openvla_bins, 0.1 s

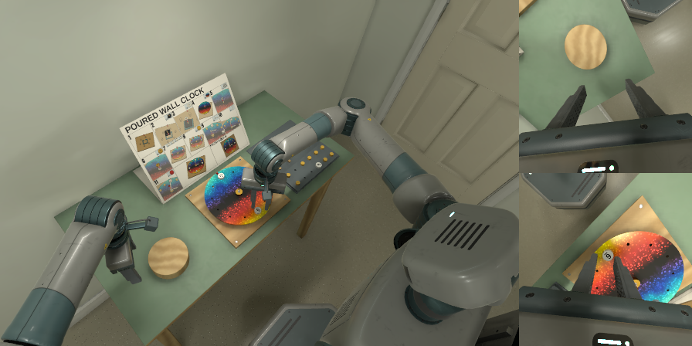R 2 106 1055, -8 58 81, -99 -14 1, 33. L -327 232 820, -8 58 81, 36 78 -52, 80. Base. Camera 980, 8 -58 -81

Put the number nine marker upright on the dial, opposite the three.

141 119 136 129 121 118 66 128 128 128 128 128 128 159 128 128 128
